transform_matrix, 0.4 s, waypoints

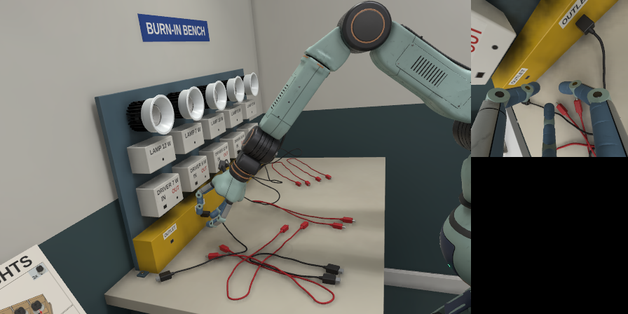R 632 182 902, 65 12 -75, -72 -22 -66, 34, tips 0 -25 147, 22 12 146, -22 12 147. Base. Camera 180 926 1298, 41 -87 -27, -91 -39 -13
matrix: 0.248 -0.721 0.647 0.632 -0.967 -0.223 0.123 0.182 0.056 -0.657 -0.752 0.902; gripper: 0.034; thumb: 0.000 -0.025 0.147; index: 0.022 0.012 0.146; middle: -0.022 0.012 0.147
base: 0.000 0.000 0.000

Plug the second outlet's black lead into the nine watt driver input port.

matrix: 0.610 -0.525 0.593 0.644 -0.792 -0.392 0.467 0.292 -0.013 -0.755 -0.655 0.887; thumb: 0.000 -0.024 0.146
